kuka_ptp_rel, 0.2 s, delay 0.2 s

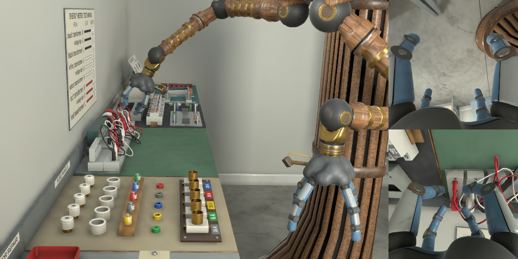R joints 57 95 -123 93 64 -41 9, 788 -465 117, 44 -9 -89, 66 71 25, 67, tips 0 -42 179, 44 0 180, 1 45 179, -38 0 179. L joints -25 -54 67 130 48 -97 96, 158 596 51, 0 0 -100, 45 -89 0, 195, tips 0 110 179, 110 0 179, 0 -110 179, -110 0 179. Torso joints 457. Base. Camera 550 1700 576, -3 -97 -25, -100 3 3

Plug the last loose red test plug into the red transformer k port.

R: PTP_REL {A1 1.83, A2 3.43, A3 2.43, A4 3.82, A5 1.19, A6 -0.19, A7 0.83}
R: GRIP(62.5)
R: SET_middle({middle_x -0.1, middle_y -7.3, middle_z 0.1})
L: PTP_REL {A1 -0.01, A2 0.05, A3 -0.12, A4 -0.15, A5 -0.11, A6 0.12, A7 -0.04}
SET_torso({t1 1.3})
